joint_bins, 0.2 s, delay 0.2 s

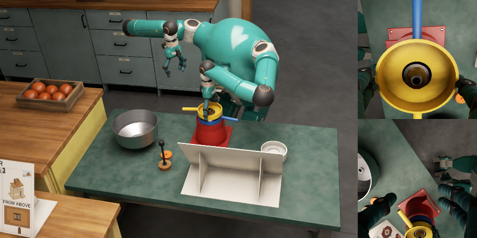R joints 111 65 -52 132 116 -101 -79, 323 -128 1040, 0 0 -100, -100 8 0, 64, tips 0 -41 145, 12 40 147, -12 40 147. L joints 95 59 -59 133 -86 96 118, 345 113 917, -1 -1 -100, 92 39 -1, 112, tips 0 65 146, 12 -65 147, -12 -65 147. Torso joints 421. Base. Camera 1539 1204 2101, -53 -59 -60, -69 72 -9

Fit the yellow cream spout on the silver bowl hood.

128 128 128 128 128 128 128 131 128 128 128 128 128 128 128 128 128 128 128 128 128 127 128 128 197 128 128 128 128 128 128 128 128 128 128 128 128 128
